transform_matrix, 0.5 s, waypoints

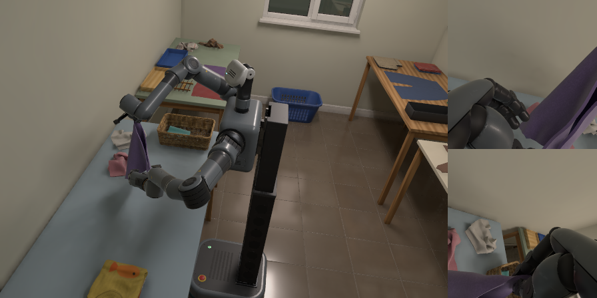R 528 13 1202, -27 -40 -87, 66 -74 14, 0, tips 17 43 122, 24 53 126, 6 42 122, -13 47 121. L 472 133 987, 6 -89 -46, -100 -8 1, 37, tips 17 -20 124, 26 -73 125, 6 -73 124, -15 -73 121. Base. Camera -18 1423 2098, 7 -82 -57, -98 -15 9
right matrix: 0.702 0.659 -0.271 0.528 0.538 -0.740 -0.404 0.013 -0.467 0.138 -0.873 1.202; gripper: 0.000; thumb: 0.017 0.043 0.122; index: 0.024 0.053 0.126; middle: 0.006 0.042 0.122; ring: -0.013 0.047 0.121
left matrix: 0.041 -0.997 0.065 0.472 -0.459 -0.076 -0.885 0.133 0.887 0.007 -0.461 0.987; gripper: 0.037; thumb: 0.017 -0.020 0.124; index: 0.026 -0.073 0.125; middle: 0.006 -0.073 0.124; ring: -0.015 -0.073 0.121
base: 0.000 0.000 0.000

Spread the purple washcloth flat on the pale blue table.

right matrix: 0.702 0.658 -0.271 0.528 0.538 -0.740 -0.404 0.013 -0.467 0.138 -0.873 1.202; thumb: 0.021 0.068 0.109; index: 0.022 0.032 0.116; middle: 0.006 0.039 0.120
left matrix: 0.038 -0.997 0.072 0.468 -0.464 -0.082 -0.882 0.104 0.885 0.000 -0.465 0.982; middle: 0.006 -0.074 0.125
